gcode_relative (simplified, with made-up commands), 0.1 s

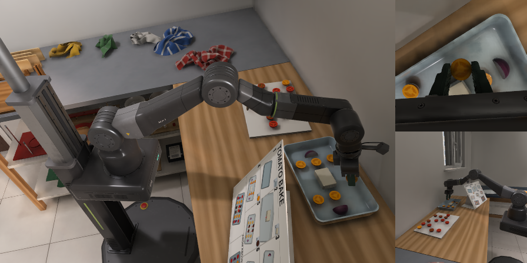R 860 -79 77, 25 -5 -97, -19 -98 0, 32. Base. Camera 540 -705 938, -17 69 -71, 99 11 -13

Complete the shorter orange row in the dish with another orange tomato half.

G91 G1 X1.5 Y-4.8 Z-12.2 A0.0 B0.0 C0.0 S29.6
